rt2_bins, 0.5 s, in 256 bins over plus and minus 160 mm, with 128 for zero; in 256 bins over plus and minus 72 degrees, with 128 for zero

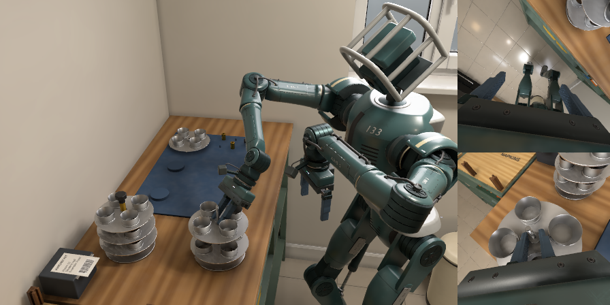R 564 -17 138, 66 17 -73, 26 -96 1, 22. L 329 126 235, 0 0 -100, 0 -100 0, 110. Base. Camera 839 1053 1021, -24 -83 -51, -95 30 -4

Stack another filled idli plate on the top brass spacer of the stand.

0 128 129 105 128 128 128 170 128 128 128 128 128 128 0 128 128 128
